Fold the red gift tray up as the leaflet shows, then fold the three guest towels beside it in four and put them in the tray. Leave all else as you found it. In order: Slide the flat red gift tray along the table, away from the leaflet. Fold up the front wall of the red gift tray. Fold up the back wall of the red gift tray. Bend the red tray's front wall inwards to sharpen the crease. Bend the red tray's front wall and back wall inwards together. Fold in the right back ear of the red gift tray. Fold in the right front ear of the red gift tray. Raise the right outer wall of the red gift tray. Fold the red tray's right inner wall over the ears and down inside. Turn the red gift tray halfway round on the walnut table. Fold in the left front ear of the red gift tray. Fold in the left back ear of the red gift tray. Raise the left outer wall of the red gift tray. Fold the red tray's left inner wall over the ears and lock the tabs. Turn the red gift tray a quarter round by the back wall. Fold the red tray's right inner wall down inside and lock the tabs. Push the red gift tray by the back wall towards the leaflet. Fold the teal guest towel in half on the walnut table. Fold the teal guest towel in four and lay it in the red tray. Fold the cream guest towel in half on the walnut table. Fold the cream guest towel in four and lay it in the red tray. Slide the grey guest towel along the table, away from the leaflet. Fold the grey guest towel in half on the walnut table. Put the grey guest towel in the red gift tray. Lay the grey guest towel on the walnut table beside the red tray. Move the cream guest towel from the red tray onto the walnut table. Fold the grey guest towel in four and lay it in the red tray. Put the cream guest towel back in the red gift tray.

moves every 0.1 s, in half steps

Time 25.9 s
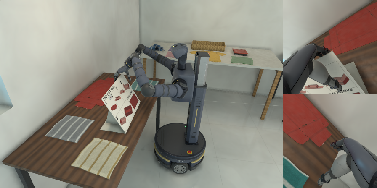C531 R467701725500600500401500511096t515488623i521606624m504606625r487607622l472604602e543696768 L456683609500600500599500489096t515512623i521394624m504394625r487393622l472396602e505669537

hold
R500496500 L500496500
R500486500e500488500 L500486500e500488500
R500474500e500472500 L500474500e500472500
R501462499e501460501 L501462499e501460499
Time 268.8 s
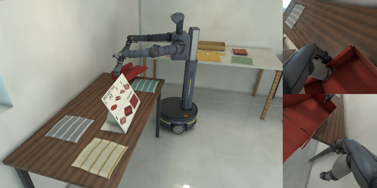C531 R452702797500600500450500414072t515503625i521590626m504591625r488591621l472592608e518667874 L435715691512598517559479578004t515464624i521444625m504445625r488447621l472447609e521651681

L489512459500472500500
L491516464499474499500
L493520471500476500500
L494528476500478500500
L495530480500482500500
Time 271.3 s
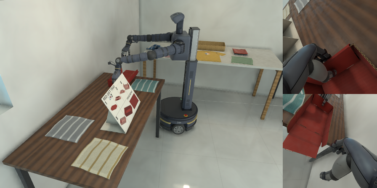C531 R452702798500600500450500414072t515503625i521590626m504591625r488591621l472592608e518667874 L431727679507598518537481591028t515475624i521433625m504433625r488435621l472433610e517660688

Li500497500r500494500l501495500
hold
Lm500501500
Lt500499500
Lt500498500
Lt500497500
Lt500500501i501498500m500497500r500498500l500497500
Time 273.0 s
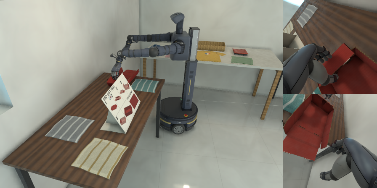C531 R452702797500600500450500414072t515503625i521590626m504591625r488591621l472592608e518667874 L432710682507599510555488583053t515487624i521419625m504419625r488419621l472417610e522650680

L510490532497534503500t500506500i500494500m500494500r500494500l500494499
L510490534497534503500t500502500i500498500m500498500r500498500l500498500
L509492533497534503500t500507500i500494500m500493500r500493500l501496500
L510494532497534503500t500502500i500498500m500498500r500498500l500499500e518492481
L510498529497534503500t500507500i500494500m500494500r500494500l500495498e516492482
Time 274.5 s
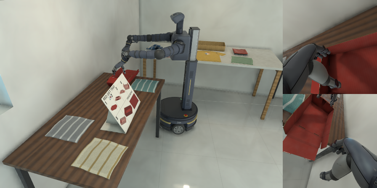C531 R452702797500600500450500414072t515503625i521590626m504591625r488591621l472592608e518667874 L439709701504600501600496502090t515506625i521400625m503401625r487400621l473402606e534651667

L508506514500534500500t500503500r500497500l499496498
L507508513500534503500t500503499i500497499m501497500r500497500l500497498e504500496
L505508512500534503500m501497500r500497500l500498499e504506496
L505508512501534501500l500498499e501508499
L505512512501534501500i500499500m500499500e501512499
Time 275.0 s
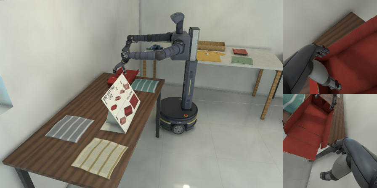C531 R452702797500600500450500414072t515503625i521590626m504591625r488591621l472592608e518667874 L441712704503600499596497471096t515509624i521397625m504396625r487396621l472397603e535652666

L504516510501534504500t500501500i500499500m500499500r500499500
L504520510503534503500m499500500
L505526509503534503500t500501500i500499500m500499500r500499500l500499500
L504530510503534503500
L503532509503534503500t500501500m500498500r500499500
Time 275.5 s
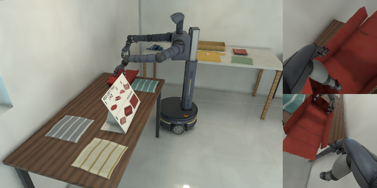C531 R452702797500600500450500414072t515503625i521590626m504591625r488591621l472592608e518667874 L442718707500600501582500443096t515511623i521395624m504396625r487395621l472397603e534658666

L503534509501536504500t500501500i500499500r500498500l500498499
L504536507501536504500
L504538507501534501500t500501500
L501526504501522501500
L500510503
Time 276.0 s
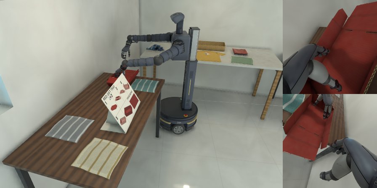C531 R452702797500600500450500414072t515503625i521590626m504591625r488591621l472592608e518667874 L442726709499600503563503422096t515512623i521395625m504394625r487393621l472396602e531666670

hold
hold
hold
hold
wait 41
R491502487499508501500t500498500i500503500m500502500r500503500l500502499 L504512502500502500500
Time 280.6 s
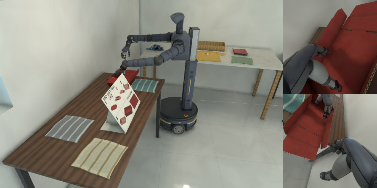C531 R452702797500600500450500414072t515503625i521590626m504591625r488591621l472592608e518667874 L442727709498600503562503421096t515512623i521395625m504394625r487393621l472396602e531666670

R483504475497516503500t500495500i500505500m500505500r500505500l500504498 L508524503
R478508471497520503500m500504500 L508528503500504500500
R478512474497520503500t500496500i500504500m500504500r500504500l500504499 L507524502
R483514475497518503500t500497500m500503500r500503500l500501500 L504520504500502500500e501502501
R484514477497518503500t500496500i500504500m500505500r500504500l500503499 L504516504500502500500
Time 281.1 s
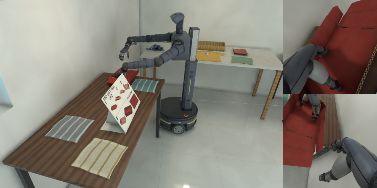C531 R447704791498600497436497423085t515497625i521597626m504596625r487597621l472597606e516668869 L444733710498600503560503420096t515512623i521395625m504394625r487393621l472396602e532668670

R487516480497520503500 L501514501
R486520483497520506500t500496500i500504500m500504500r500504500l500504498 L500512500
R491520484497518506500r500503500 L500510500
R492520488497518503500t500497499i500503499m500504500r500504500l499504498 L501508499
R495522494497518503500 L501510499
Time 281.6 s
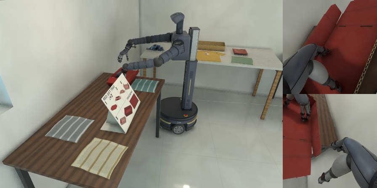C531 R444709786494600495424493436095t515492624i521602625m504602625r487603621l472601604e515670866 L444735710498600503559503419096t515513623i521395625m504394625r487393621l472396602e531669671

R497524497499514501500t500498499i500502499r500502500 L501510499t501499500
R499528499499508501500r500501500
R499530499t500498500i500502500m500501500r500501500l500501499 L501510499m500499500
R499534499r500501500
R500536497r500501500e501508499 Lt501498501
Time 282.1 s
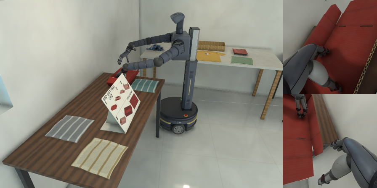C531 R443716785493600494420491441096t515489623i521605624m504605625r487605621l472602604e516675865 L444735710498600503559503419096t514513622i521395625m504394625r487393621l472396602e531670671

R501540499m500501500r500501500e503512500
R500542500t501499500i500501500m500502500r500501500l499504498 Lt502498501
R503546500r500501500
R504544499 Lm501499501
R501528499 Lt502497501
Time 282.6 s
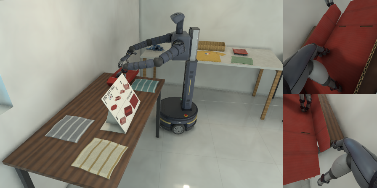C531 R444728785493600494420491441096t515488623i521605624m504606625r487607621l472604602e517679865 L444735710498600503559503419096t515513623i521395625m504394625r487393621l472396602e531670671

Lt502497500
hold
hold
Lt502497501
Lt502496501m499501500
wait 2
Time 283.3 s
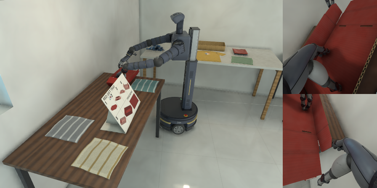C531 R444729785493600494420491441096t515488623i521605625m504606625r487607621l472605602e517680865 L444735710498600502559503419096t515511622i521395625m504392625r487393621l472396602e531670671

Lm499502500
Lt503497501
R497502500 L501512499500500500500m499503500
hold
R504500496
R520500492 L501510499m500503501
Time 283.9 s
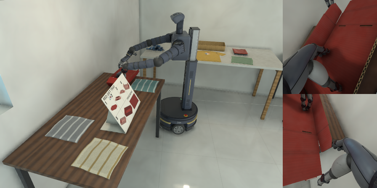C531 R445729785493600494420491441096t515488623i521605625m504606625r487607621l472605602e517680865 L444735710498600502559503419096t515512622i521395625m504393625r487393621l472396602e531670671

R532502490
R534502487
R533502483
R533502477
R532502473
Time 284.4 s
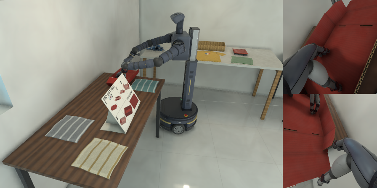C531 R454729780493600494420491441096t515488623i521605624m504606625r487607621l472605602e519682867 L444735710498600502559503419096t515512623i521395625m504393625r487393621l472396602e531670671

R528502471
R524502470e495498486 Lm500504501
R521502467i500501499
R515500464
R513500461i500502499
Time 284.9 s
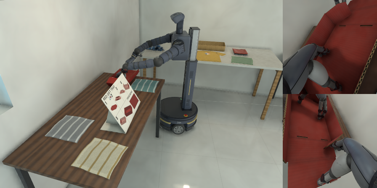C531 R460729772493600494420491441096t516488623i520603625m504607625r487607621l472605602e518683863 L444735710498600502559503419096t516511623i521395625m504393625r487393621l472396602e531669671

R506500462i501504499
R500500459i501505498
R493502460i501505498
R489500461i501504499 Lt501497500m499505501
R486500464
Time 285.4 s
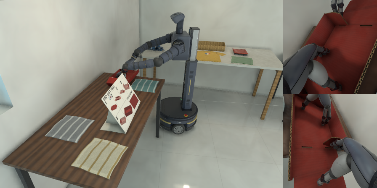C531 R460729761493600495420491441096t516488623i521608623m504607625r487607621l472605602e516683853 L444735710498600502559503419096t515511623i521395625m504393625r487393621l472396602e531669671

R479500465
R484502480500498500500
R505502514500494500500i501501500 Lt501496501m500504501
R524502546500490500500i500499500m501500500e508498558 Lt501497501
R532502558500486500500
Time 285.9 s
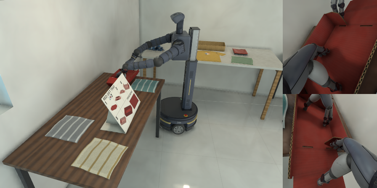C531 R461729764493600494423491437096t516488623i521606624m504606625r487607621l472605602e516683854 L444735710498600502559503419096t516511622i521395625m503395625r487393621l472396602e531669671

R533500556500484500500
R536502551500482500500 Lm501503501
R539500548501480499500 Lm501502501
R542502545501478499500
R547500539499478499500
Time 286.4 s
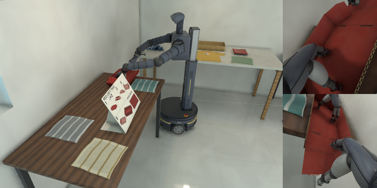C531 R472729777494600493436491424096t516488623i521606624m504606625r487607621l472605602e521682871 L444735710498600502559503419096t516511622i521395625m504395626r487393621l472396602e531669671

R553502533499480499500 Lm501502500
R556502528501480499500 Lt500497500
R559502519501480499500e517490539
R561500509501480499500 Lm500502500
R561500501501480499500
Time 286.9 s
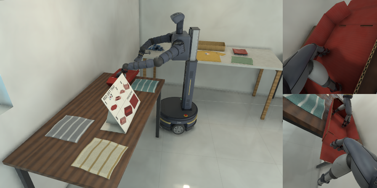C531 R488729782495600493451491413096t516488623i521606624m504606625r487607621l472605602e526681883 L444735710498600502559503419096t515511622i521395625m504394625r487393621l472396602e531670671

R562502494499482499500 Lm500502501
R561502487499482499500
R559502481501482499500
R556502475501482499500
R554502467500484500500
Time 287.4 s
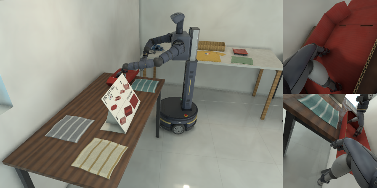C531 R504729778497600492466491406096t516488623i521606624m504606625r487607621l472605602e527682884 L444735710498600502559503419096t515510622i521395625m504394626r487393621l472396602e531670671

R548500458 Lm500502500
R536500450
R513500444e476508451
R496500449
R493500471 Lt501498501
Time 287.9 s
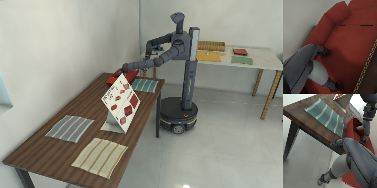C531 R510729765497600492468491406096t516488623i521606624m504606625r487607621l472605602e523685873 L444735710498600502559503419096t515510622i521395625m504394625r487393621l472396602e531669671

hold
hold
hold
Lm500501501
hold
Lt501497501m500500501
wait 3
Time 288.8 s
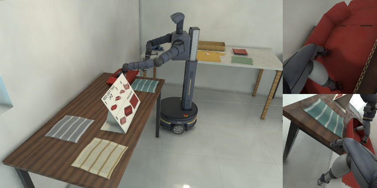C531 R509729765497600492468491406096t516488623i521606624m504606625r487607621l472605602e522685872 L444735710498600502559503419096t515510623i521395625m504394626r487393621l472396602e531669671

hold
Lt502498500m500500499
hold
hold
Lt502497501
hold
Lm500500501
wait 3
Lt501498500
hold
Lm499499500
Lt502497501
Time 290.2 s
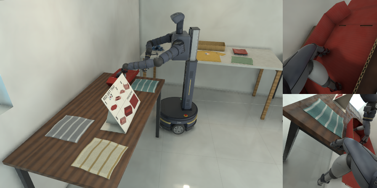C531 R509729765497600492468491406096t516488623i521606624m504606625r487607621l472605602e522685872 L444735710498600502559503419096t515510622i521395625m504393625r487393621l472396602e531669671

R494502500
R480502502 L501512499t502498501
R464500506
R459500508
R459500508
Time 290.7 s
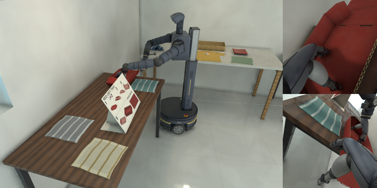C531 R503729767497600492468491406096t516488623i521606624m504606625r487607621l472605602e522684873 L444735710498600502559503419096t515510623i521395625m504393625r487393621l472396602e531669671

R457500507
R457500507
R457500504 Lt502498500
R457502501
R458502498
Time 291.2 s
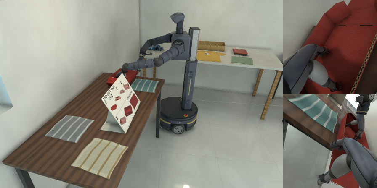C531 R492729768497600492468491406096t516488623i521606624m504606625r487607621l472605602e521682872 L444735710498600502559503419096t515510622i521395625m504393625r487393621l472396602e531669671

R459500494 Lm500501500
R458500490 Lt502498501
R459502489l499500500 Lm501501500
R461502484
R462500483e487490471
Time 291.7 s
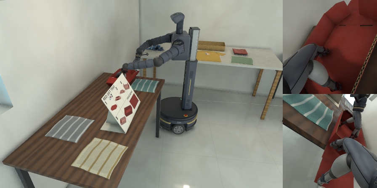C531 R481729765497600492468491406096t516488623i521606624m504606625r487607621l472604602e518681867 L444735710498600502559503419096t515510623i521395625m504394625r487393621l472396602e531669671

R463500480
R464500479
R466502475 Lt502498500
R468500472m499501499
R471500469m499502499
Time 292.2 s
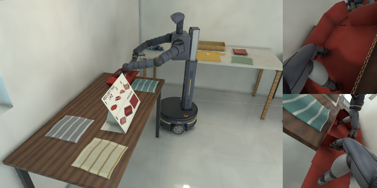C531 R473729758497600492468491406096t516488623i521605624m504605625r487607622l471604602e516680858 L444735710498600502559502419096t516510622i521395625m504393625r487393621l472396602e531669671

R477500475 Lt502497501
R488498505m500501500
R497496538t500501500m500499500r500499500 Lm500501501
R501496557497500500500
R502498558496500501500t499501500i500499500m500498500r500499500l500499501
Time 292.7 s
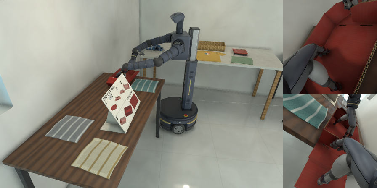C531 R471728765497599490468490406096t516489623i521605624m504606625r487606622l471604602e516680860 L444735710498600502559503419096t516510623i521395625m504393625r487393621l472396602e531669671

R501498557493500501500i500499501
R502500555490500504500t500501501i500498501m500498501r500499500l501498501e525506562
R505506558486500505500t500501501e530512565
R505508558483500505500t500502501i500498501m500498500r500498500
R503510560480500505500
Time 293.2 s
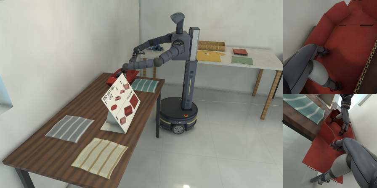C531 R472728780492597478469477408096t515490624i521603625m504603625r487604622l473601604e524683877 L444735710498600502559503419096t516510623i521395625m504393626r487393621l472396602e531669671

R504514557477500508500t500502501i500498501m500501500r500498500l499500500
R507520554474500508500t500507502i500496501m500500501
R507524554474500508500t500502500i500498500m500497500r500498500l499500500
R502528552474500508500t500506501m500497500
R502532550476500509500t500513502i500498500m500496500r500497500l500501500 Lm499501500
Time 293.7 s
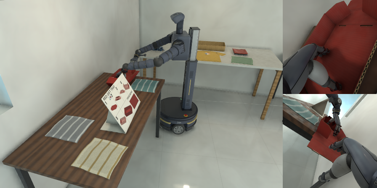C531 R473733794485589456471454416087t515497625i521596627m504601626r488601622l472599605e539695890 L444735710498600502559503419096t516510623i521395625m504394626r487393621l472396602e531669671

R505536544476500509500t500499500i500503499m500498500r500498500
R507538537474500510500t500497499i500504498m500498500r500498500l500499500
R507542529473498509500i500506498l500499500 Lm500501500
R506544521473498509500t500499499i500505498m500498500r500498500
R505546514474500510500i500505498r500498500l500500501e538554465 Lt503498501
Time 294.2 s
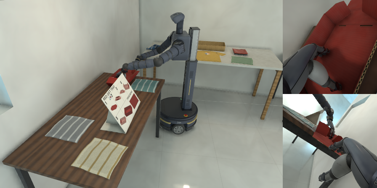C531 R475743801479573436476432431084t515497625i521595627m504598626r488598621l472598605e555712888 L444735710498600502559503419096t516510623i521395625m504394625r487393621l472396602e531669671

R503548506474500510500i500506498m500501500r500497500l500499501
R497548494474500510500t500508501i500504499m500498500 Lt503498500
R495544488477500508500t500501500i500505498
R496526490486500505500i500503499
Ri500503498 Lt503497501
